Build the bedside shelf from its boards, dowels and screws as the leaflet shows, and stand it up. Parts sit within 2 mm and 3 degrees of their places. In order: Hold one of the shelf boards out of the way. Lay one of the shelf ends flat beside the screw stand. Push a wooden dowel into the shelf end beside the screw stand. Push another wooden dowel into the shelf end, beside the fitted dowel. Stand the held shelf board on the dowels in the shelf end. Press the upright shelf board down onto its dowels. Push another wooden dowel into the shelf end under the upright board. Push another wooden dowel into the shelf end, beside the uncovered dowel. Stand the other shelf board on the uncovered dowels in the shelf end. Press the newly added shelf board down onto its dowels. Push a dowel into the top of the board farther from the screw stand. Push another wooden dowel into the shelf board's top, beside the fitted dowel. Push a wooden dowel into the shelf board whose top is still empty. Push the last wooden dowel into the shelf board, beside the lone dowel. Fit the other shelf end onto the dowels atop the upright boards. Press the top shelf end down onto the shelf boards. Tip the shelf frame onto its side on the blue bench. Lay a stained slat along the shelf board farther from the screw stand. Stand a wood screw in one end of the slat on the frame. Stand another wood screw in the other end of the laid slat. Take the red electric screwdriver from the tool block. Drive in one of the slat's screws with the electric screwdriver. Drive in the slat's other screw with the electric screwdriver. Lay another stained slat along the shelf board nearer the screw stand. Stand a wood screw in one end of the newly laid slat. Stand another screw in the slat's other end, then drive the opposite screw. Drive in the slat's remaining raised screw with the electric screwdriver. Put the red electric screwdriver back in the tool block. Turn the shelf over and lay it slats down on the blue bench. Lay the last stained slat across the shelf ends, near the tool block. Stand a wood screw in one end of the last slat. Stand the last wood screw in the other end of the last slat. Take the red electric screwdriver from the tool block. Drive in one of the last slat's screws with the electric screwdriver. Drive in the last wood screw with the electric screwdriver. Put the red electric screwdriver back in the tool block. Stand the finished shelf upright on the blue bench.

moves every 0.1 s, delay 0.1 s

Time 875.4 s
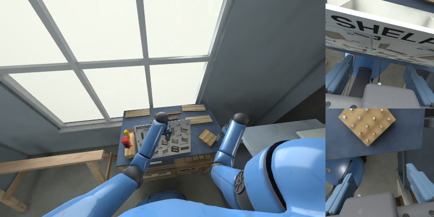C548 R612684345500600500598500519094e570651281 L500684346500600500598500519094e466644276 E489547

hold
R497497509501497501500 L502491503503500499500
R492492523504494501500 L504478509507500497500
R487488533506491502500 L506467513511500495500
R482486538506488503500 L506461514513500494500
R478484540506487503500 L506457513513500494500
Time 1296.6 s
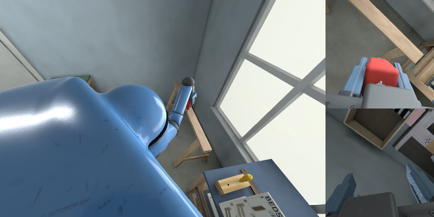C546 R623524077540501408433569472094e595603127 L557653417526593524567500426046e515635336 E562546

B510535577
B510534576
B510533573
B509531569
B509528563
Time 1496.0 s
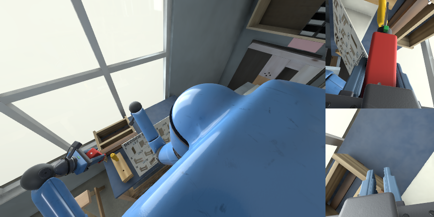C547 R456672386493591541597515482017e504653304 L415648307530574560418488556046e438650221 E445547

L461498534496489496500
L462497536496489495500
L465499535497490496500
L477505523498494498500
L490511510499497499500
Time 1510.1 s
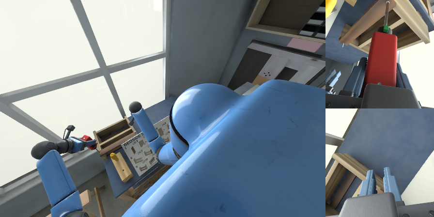C547 R456672387493591541597516482017e503653306 L388661331521579558406501534046e423638238 E445547

hold
hold
hold
hold
hold
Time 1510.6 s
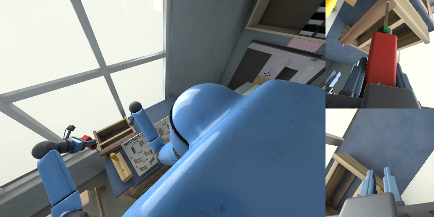C547 R456672387493591541597516482017e503653306 L388661331521579558406501534046e423638238 E445547

L499518501
L499519501
hold
hold
hold
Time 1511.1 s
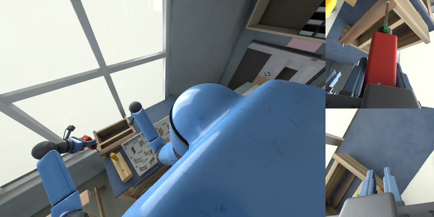C547 R455672387493591541597516482017e503653306 L388661331522579558406500534046e423638238 E445547

hold
L499520502
hold
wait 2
L500514501
L500508501
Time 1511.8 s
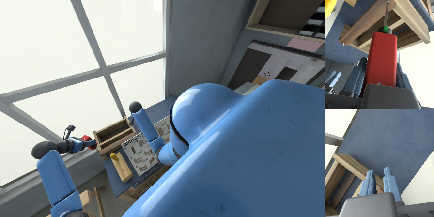C547 R455672387493591541597516482017e503653306 L388661331522579558406500534046e423638238 E445547

L501502501
L501496500
L501487499
L501478499
L501476499
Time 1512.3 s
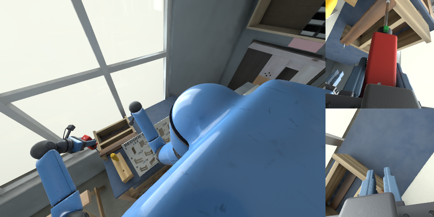C547 R456672386493591541597515482017e505653304 L390659330522579557407500536046e425638237 E445547

L501479499
L500487500
hold
hold
hold
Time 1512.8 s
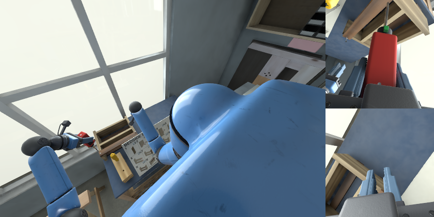C547 R456672386493591541597515482017e504653305 L390651330522579557407500536046e423636239 E445547

R511493506502502501500 L515498508500503500500
R523485513504505502500 L531496517500507500500
R530481517505508503500 L540495523500509500500
R533480520505509503500 L543496527500510500500
R534479521505509503500 L544496529500511500500
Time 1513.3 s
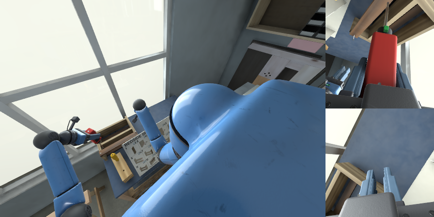C547 R464667391494589546595519476017e507653306 L401650337527579555410500544046e427634243 E445547

R533478520506509502500 L544497530500512500500
R531478519506508502500 L544497530500512500500
R529480517505508502500 L544496530500512500500
R526483515504507502500 L545495530501511500500
R522486512503505502500 L546495529501511500500
